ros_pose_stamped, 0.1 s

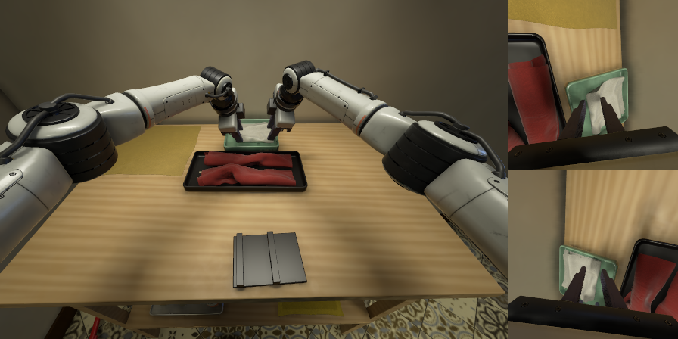R 752 -61 64, 48 17 -86, -87 0 -49, 36. L 753 54 54, 51 -14 -85, 86 2 51, 35. Base. Head 0 43. Camera 153 0 439, 73 0 -68, 0 -100 0
right_pose: {position: {x: 0.7517, y: -0.0606, z: 0.0636}, orientation: {x: -0.698, y: 0.665, z: -0.121, w: 0.235}}
right_gripper: {position: 0.0359}
left_pose: {position: {x: 0.7529, y: 0.0535, z: 0.0538}, orientation: {x: 0.687, y: 0.674, z: 0.138, w: 0.236}}
left_gripper: {position: 0.0352}
base: {forward: 0.0000, left: 0.0000, turn_left: 0.000}
head: {pan: -0.001, tilt: 0.752}

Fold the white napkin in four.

right_pose: {position: {x: 0.7437, y: -0.0610, z: 0.0767}, orientation: {x: -0.667, y: 0.700, z: -0.126, w: 0.223}}
right_gripper: {position: 0.0389}
left_pose: {position: {x: 0.7482, y: 0.0575, z: 0.0700}, orientation: {x: 0.688, y: 0.677, z: 0.129, w: 0.227}}
base: {forward: -0.0001, left: 0.0000, turn_left: 0.000}
